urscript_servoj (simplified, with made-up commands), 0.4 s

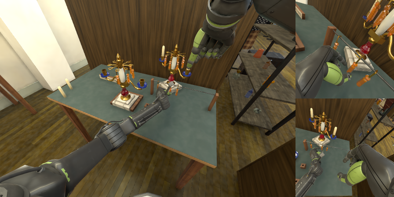R joints 116 23 -72 100 78 -111 106, 463 -54 421, 13 22 -97, 87 -50 0, 19, tips 15 23 124, 15 71 126, 6 43 74, -10 40 66, -22 39 59. L joints 51 -1 -49 53 -19 -48 135, 740 4 76, 69 -52 -50, -60 -80 0, 12, tips 15 -27 124, 15 -66 125, 6 -43 75, -10 -40 66, -21 -39 60. Torso joints 345. Base. Head 12 42. Camera 105 17 570, 73 15 -67, 21 -98 0
right: servoj([2.0329, 0.4027, -1.2609, 1.7484, 1.3672, -1.9386, 1.8484])
right: rq_move(204)
right: set_thumb([0.015, 0.023, 0.124])
right: set_index([0.015, 0.071, 0.126])
right: set_middle([0.006, 0.043, 0.074])
right: set_ring([-0.010, 0.040, 0.066])
right: set_little([-0.022, 0.039, 0.059])
left: servoj([0.8981, -0.0138, -0.8638, 0.9312, -0.3400, -0.8451, 2.3518])
left: rq_move(223)
left: set_thumb([0.015, -0.027, 0.124])
left: set_index([0.015, -0.066, 0.125])
left: set_middle([0.006, -0.043, 0.075])
left: set_ring([-0.010, -0.040, 0.066])
left: set_little([-0.021, -0.039, 0.060])
set_torso([0.345])
set_base([0.000, 0.000, 0.0000])
set_head([0.2073, 0.7314])

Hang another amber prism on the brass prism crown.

right: servoj([2.0346, 0.4020, -1.2598, 1.7472, 1.3685, -1.9397, 1.8480])
right: rq_move(205)
right: set_middle([0.006, 0.044, 0.074])
right: set_ring([-0.010, 0.040, 0.065])
left: servoj([0.9718, -0.0660, -0.9397, 0.7598, -0.3332, -0.7796, 2.4453])
